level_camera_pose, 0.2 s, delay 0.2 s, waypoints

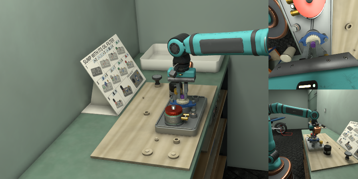R 142 678 1405, -1 100 0, -96 -1 29, 17. Camera 788, -4 41 91, 100 10 0
R535669601499600500404499529017

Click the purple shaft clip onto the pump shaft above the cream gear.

R535669601500600500404500529027
